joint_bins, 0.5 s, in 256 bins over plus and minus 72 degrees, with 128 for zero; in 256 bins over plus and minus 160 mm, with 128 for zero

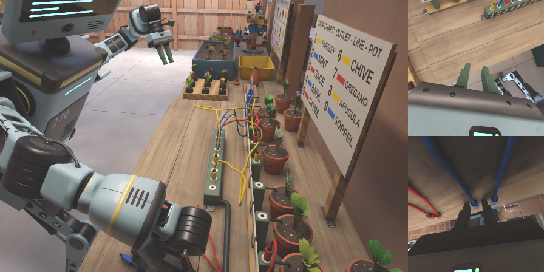R joints 124 41 -125 47 135 -109 25, 501 -410 816, -64 30 -71, -43 -90 0, 27. L joints 148 84 -80 128 108 -90 15, 404 339 1065, 38 -25 -89, -55 -83 -1, 27. Torso joints 340. Base. Camera 690 -810 1370, -9 86 -50, 99 11 2

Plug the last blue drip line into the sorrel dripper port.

128 128 128 128 128 128 128 0 128 128 128 128 128 128 128 62 128 128 128 128
